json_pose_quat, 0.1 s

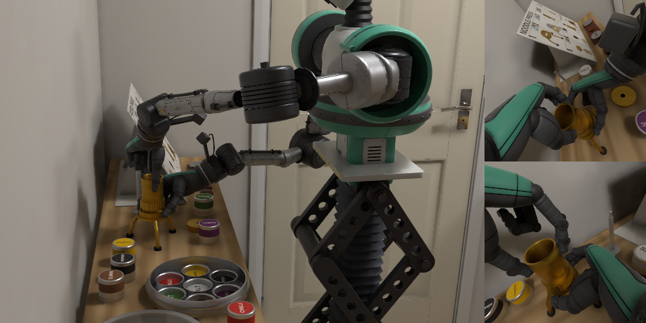R 477 0 73, 53 63 -57, 75 -66 -4, 59, tips 15 10 124, 23 81 125, 6 86 125, -10 43 56, -22 41 51. L 479 6 146, 1 1 -100, -24 97 0, 42, tips 14 -18 124, 24 -76 125, 6 -76 125, -10 -42 56, -22 -42 51. Base. Camera 461 1424 633, -13 -95 -30, -99 13 2
{"right": {"position": [0.477, 0.000, 0.073], "rotation": [0.208, -0.812, -0.354, -0.415], "gripper": 0.059, "thumb": [0.015, 0.010, 0.124], "index": [0.023, 0.081, 0.125], "middle": [0.006, 0.086, 0.125], "ring": [-0.010, 0.043, 0.056], "little": [-0.022, 0.041, 0.051]}, "left": {"position": [0.479, 0.006, 0.146], "rotation": [0.006, -0.122, 0.993, 0.002], "gripper": 0.042, "thumb": [0.014, -0.018, 0.124], "index": [0.024, -0.076, 0.125], "middle": [0.006, -0.076, 0.125], "ring": [-0.010, -0.042, 0.056], "little": [-0.022, -0.042, 0.051]}, "base": [0.000, 0.000, 0.000]}

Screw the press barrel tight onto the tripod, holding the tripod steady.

{"right": {"rotation": [0.207, -0.812, -0.355, -0.415], "gripper": 0.044, "thumb": [0.016, 0.048, 0.115], "index": [0.022, 0.063, 0.122], "middle": [0.006, 0.068, 0.121], "ring": [-0.010, 0.043, 0.055], "little": [-0.021, 0.041, 0.051]}, "left": {"position": [0.479, 0.007, 0.145], "rotation": [-0.002, 0.091, 0.996, 0.003], "gripper": 0.028, "thumb": [0.016, -0.041, 0.119], "index": [0.022, -0.064, 0.123], "middle": [0.005, -0.063, 0.122], "ring": [-0.011, -0.042, 0.056], "little": [-0.021, -0.042, 0.051]}}
